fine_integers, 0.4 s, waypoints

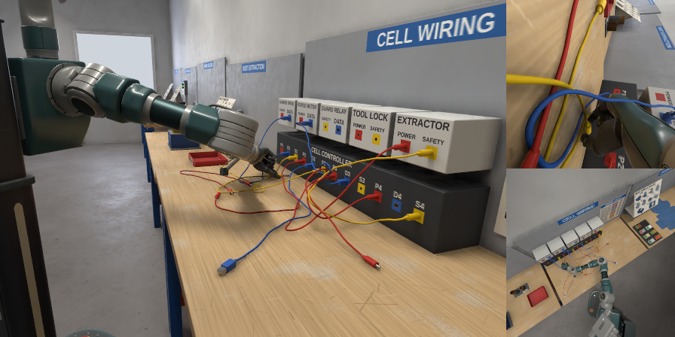R 589 -415 11, 39 -68 -62, 87 49 2, 10, tips 14 29 124, 15 65 126, 6 43 74, -10 40 66, -21 39 60. Base. Camera -490 -848 339, 87 42 -25, 44 -90 1
58879,-41455,1103,11663,19737,-5504,1040,1377,2864,12415,1488,6494,12562,619,4313,7412,-985,4031,6609,-2112,3947,5953,0,0,0

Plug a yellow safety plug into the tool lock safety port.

58820,-41314,841,11659,19813,-5526,0,1510,3613,12431,1592,5485,12538,610,4326,7436,-991,4028,6587,-2084,3951,5960,1,2,3
